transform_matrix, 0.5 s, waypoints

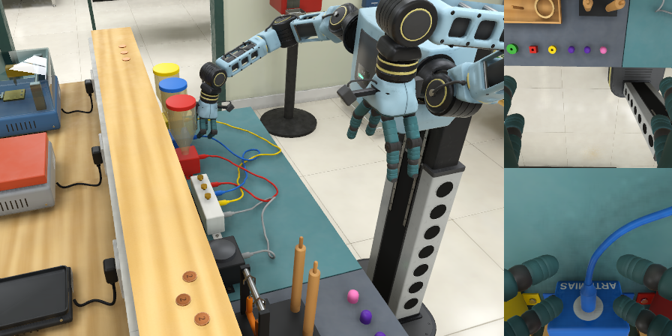R 490 -405 837, 22 0 -98, 0 100 0, 39, tips 19 -28 112, 19 28 112, -19 27 112, -19 -28 112. L 360 414 1257, 0 0 -100, 0 -100 0, 112, tips 19 66 131, 19 -66 131, -19 -66 131, -19 66 131. Base. Camera 780 987 1690, -26 -78 -57, -95 32 1
right matrix: -0.975 0.004 0.220 0.490 0.004 1.000 -0.004 -0.405 -0.220 -0.003 -0.975 0.837; gripper: 0.039; thumb: 0.019 -0.028 0.112; index: 0.019 0.028 0.112; middle: -0.019 0.027 0.112; ring: -0.019 -0.028 0.112
left matrix: 1.000 0.000 -0.003 0.360 0.000 -1.000 -0.001 0.414 -0.003 0.001 -1.000 1.257; gripper: 0.112; thumb: 0.019 0.066 0.131; index: 0.019 -0.066 0.131; middle: -0.019 -0.066 0.131; ring: -0.019 0.066 0.131
base: 0.000 0.000 0.000

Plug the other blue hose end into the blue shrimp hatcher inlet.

right matrix: -0.999 0.007 0.040 0.406 0.007 1.000 -0.002 -0.405 -0.040 -0.001 -0.999 0.932; middle: -0.019 0.029 0.112
left matrix: 1.000 0.000 -0.002 0.360 0.000 -1.000 -0.001 0.414 -0.002 0.001 -1.000 1.257
